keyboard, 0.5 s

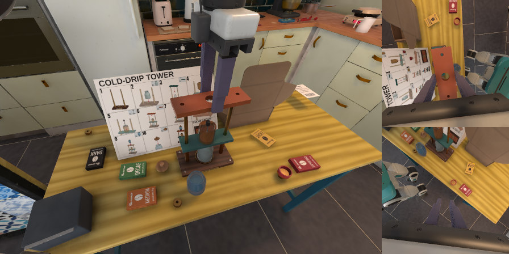R 371 227 142, -15 98 14, 70 0 72, 27. L 45 205 289, -1 100 0, 31 0 -95, 57. Base. Head 8 46. Camera 522, 0 72 69, 100 0 0

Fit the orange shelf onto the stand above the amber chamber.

L> d15 f1 e2 x9
